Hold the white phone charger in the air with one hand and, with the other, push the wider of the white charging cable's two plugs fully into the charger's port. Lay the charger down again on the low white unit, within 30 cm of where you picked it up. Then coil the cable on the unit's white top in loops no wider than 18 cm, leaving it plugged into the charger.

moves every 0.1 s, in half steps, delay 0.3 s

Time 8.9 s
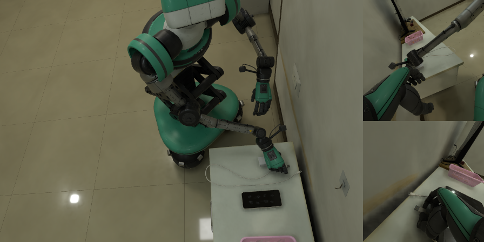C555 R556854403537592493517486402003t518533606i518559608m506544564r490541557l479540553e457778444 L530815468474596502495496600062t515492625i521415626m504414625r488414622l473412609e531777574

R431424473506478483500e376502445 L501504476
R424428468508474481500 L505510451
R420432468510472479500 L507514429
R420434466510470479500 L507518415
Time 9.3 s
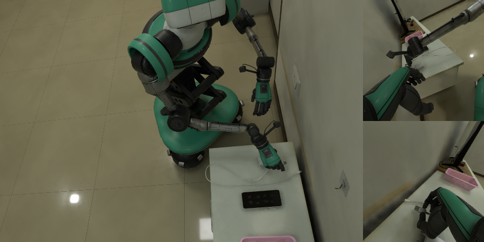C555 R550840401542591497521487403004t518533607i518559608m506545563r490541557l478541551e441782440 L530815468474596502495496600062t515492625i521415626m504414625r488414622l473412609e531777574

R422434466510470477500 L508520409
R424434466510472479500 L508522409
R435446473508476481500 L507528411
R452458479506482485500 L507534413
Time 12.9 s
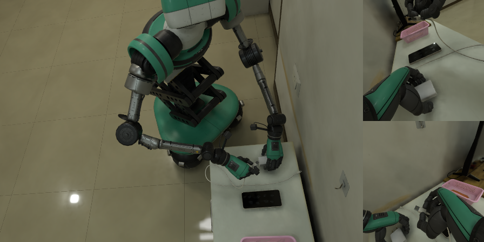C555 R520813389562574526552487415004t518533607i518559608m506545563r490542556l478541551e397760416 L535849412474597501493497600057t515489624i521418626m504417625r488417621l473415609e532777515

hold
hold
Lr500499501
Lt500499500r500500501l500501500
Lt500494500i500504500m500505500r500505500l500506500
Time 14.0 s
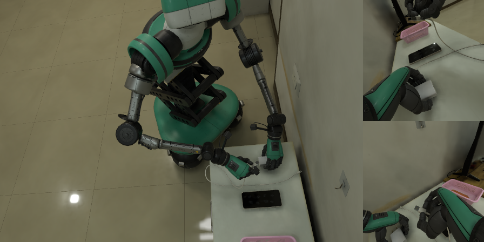C555 R520813389562574526552487415004t518533607i518559608m506545563r490542556l478541551e397760416 L535849412474597501493497600046t515484624i521422626m504422625r488422622l473421609e532777515

Lt500501500i500501499m500505500r500505500l500505500
Lt500491499i500506499m500502500r500506500
Lt502471492i500515496m500505498r500503499
Lt504454482i499524493m500509496r500505499
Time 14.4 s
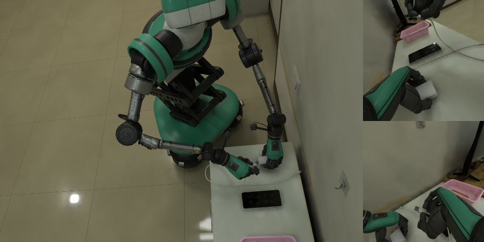C555 R520813389562574526552487415004t517533607i518559608m506545563r490542556l478541551e397760416 L535849413474597501493497600039t515482624i521427626m504427625r488427622l473427609e532777515

Lt504452479i499526491m500512495r500506498
Lt504453479i499528490m500514495l500502500
hold
Li500529490l500502500
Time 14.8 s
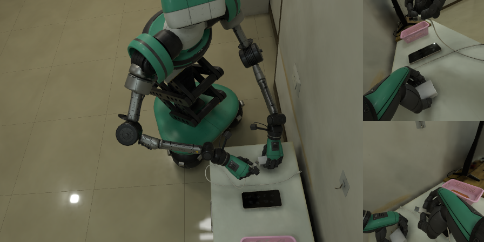C555 R520813389562574526552487415004t516533607i518559608m506545563r490543556l478541551e397760416 L535849412474597501493497600035t516479624i521428625m504428625r487429622l472431609e532777515

hold
hold
R500502502498500498500 L500474500
R500508504 L500446500500498498500
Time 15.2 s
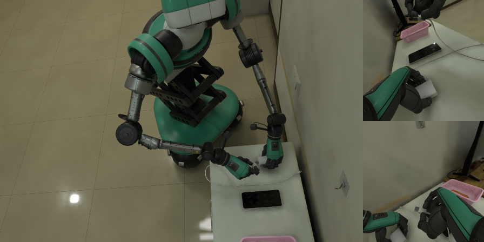C555 R520813389562574526552487415004t516533607i518559608m506545563r490543556l478541551e397760416 L535849412474597501493497600035t516479624i522429626m503428625r487429621l472432609e532777515

R499512506498500496500 L500428496501492494500
R499512506496500496500 L499428492505484489500
R501514508495498494500 L497434486506476485500
R501514506495498494500 L498440484506474483500
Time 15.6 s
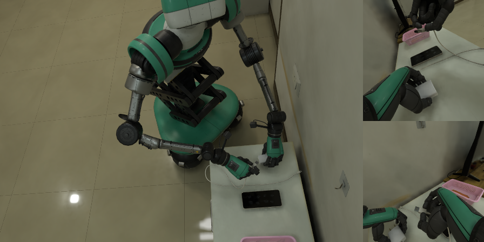C555 R520814390562574525552486416004t516533607i518559608m506545563r490543556l478541551e397761416 L536842412475597501492497600035t516479624i522429626m504429625r487429621l472433609e533777517

R503514510495500494500 L498444484506472483500
R507510511496500496500 L498444484506472483500
R511504513496500496500 L498444484506472483500
R513498511 L500444484506472481500
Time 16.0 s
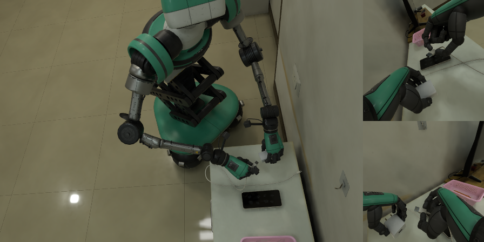C555 R520817391565573524552481417004t516533607i518559608m506545563r490543556l478541551e397764420 L536829410485599501475495597035t516479624i522429626m504429625r487429621l472433609e533778518

R511496511 L500446484506474481500
R511494507t501505497i501493497 L498448484506476483500e500478462
R509494507 L497456486505478487500t502454479r501506498e514474464
R507496505 L499468490505482489500e519474472
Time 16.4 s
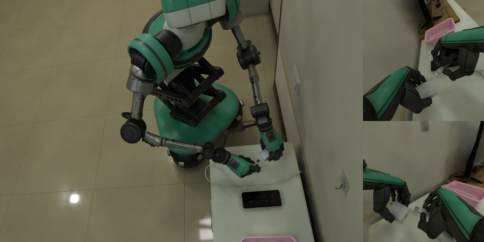C555 R523818393566572522551478417004t516533607i518559608m506545563r490543556l478541551e399768423 L536817406497600503455496589035t516479624i522429626m504429625r487429621l472433609e529777513

R504498504 L500482496e512484483
L500492498502498498500
hold
hold
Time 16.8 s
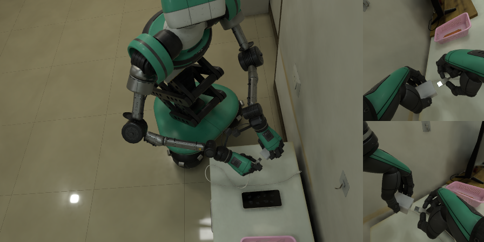C555 R524817395566572522551478417004t517533607i518559608m506545563r490543556l478541551e400769424 L536810404505600506443497582035t516479624i522429626m504428625r488429621l472433609e531773506

R506496503514502503500 L500498500
R513494507524504503500
R511494507518502502500
R502498504508500501500
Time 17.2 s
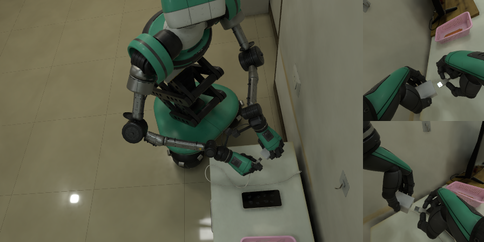C555 R525817395566572522551478417004t517533607i518559608m506545563r490543556l478541551e400769424 L536809404506600507442497582035t515479624i523429626m504428625r488428621l472433609e531772505

hold
hold
R502500502
hold
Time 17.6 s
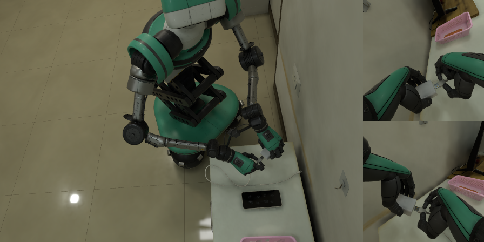C555 R527816396565570530550489414004t517533607i518559608m506545563r490543556l478541551e402767420 L536809404506600507442497582035t515479624i523429626m504428625r488428621l472433609e531772505

hold
R502498500
hold
R502498502
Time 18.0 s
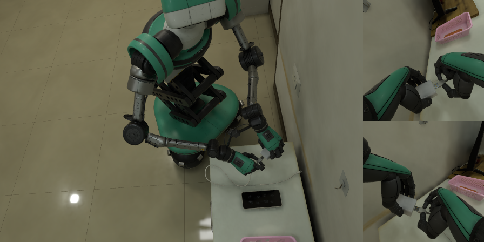C555 R527816396565570530550489414004t517533607i518559608m506545563r490543556l478541551e402767420 L536809404506600507442497582035t515479624i523429626m504428625r488428621l472433609e531772505

R502498504
R504498504
hold
R502498502
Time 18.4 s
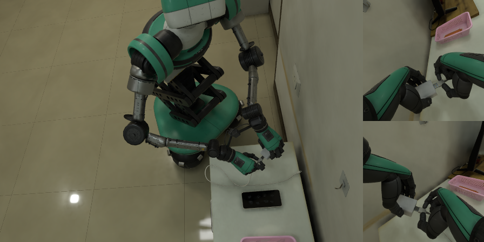C555 R527816396565570530550489414004t517533607i518559608m506545563r490543556l478541551e402767420 L536809404506600507442497582035t515479624i523429626m504428625r488428621l472433609e531772505

hold
hold
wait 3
R500496502t501508495i502490494
R502496502498502502500t502511494i503488493
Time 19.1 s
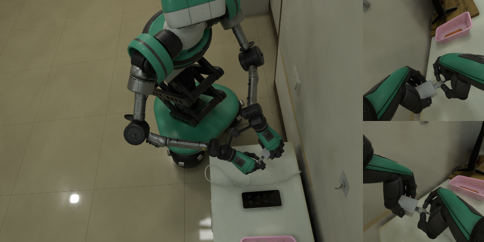C555 R528816396565570530550489414004t516533607i518559608m506545563r490543556l478541551e403768420 L536809404506600507442497582035t515479624i523429626m504428625r488428621l472433609e531772505

R502496504498504504500i503487492
R505496506t502512493i502486492
R505496506498502502500 Lt505453479i497528490m501514496r501506499
R507496505
R505496506500500500500
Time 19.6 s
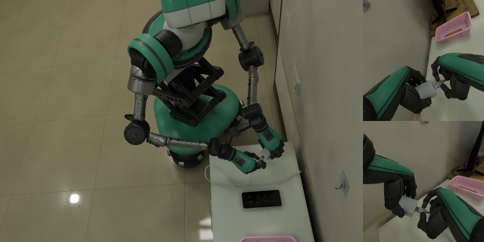C555 R528816397565571528549490414003t517534606i522558609m506545563r490543556l478541551e403768421 L536809404506600507442497582035t514479624i523429625m504428625r488428621l472433609e531772505

R504496504
R504496504
hold
R502498504
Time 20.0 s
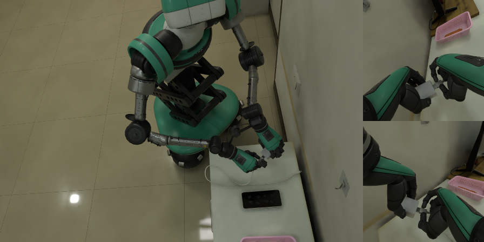C555 R529815397564572527549490413003t515534606i521558609m506545563r490543556l478541551e404769422 L536809404506600507442497582035t514479624i518429625m504428625r488428621l472433609e531772505

Rt504512493i500486491 Lt507453479i502527491
hold
hold
hold
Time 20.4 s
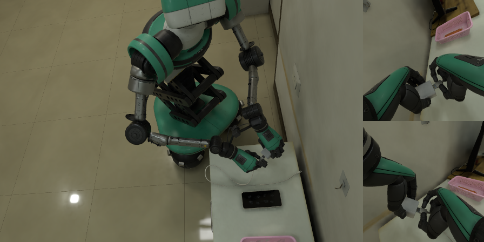C555 R529815397564572528549490413003t515534606i521558609m506545563r490543556l478541551e404769422 L537809404506600507442497582035t513479624i518429625m504428625r488428621l472433609e531772505

Lt507453479i498528490
Rt504512493
R500498504502506504500
R500498504503512506500
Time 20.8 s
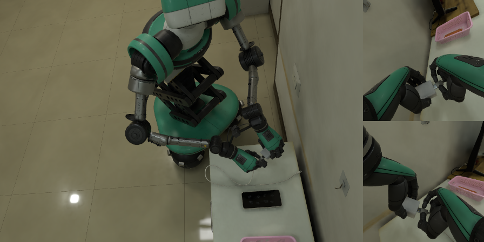C555 R529815397564571528549490413003t516534606i520559609m506545563r490543556l478541551e404769422 L537809404506600507442497582035t514479624i521429626m504428625r488428622l472433609e531772505

R501496506503516506500
R500496504503514506500
R500496504500510504500
hold
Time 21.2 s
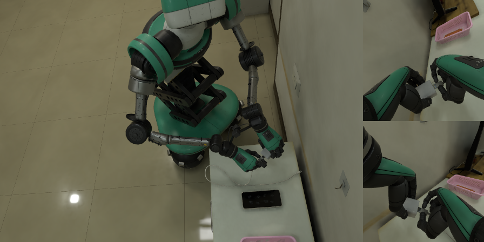C555 R529815398564572527547492412003t518533607i520558609m506545563r490543556l478541551e404771423 L536809404506600507443497582035t515479624i518429625m504429625r488429621l472433609e531772505

R502498504
R504498504
hold
hold
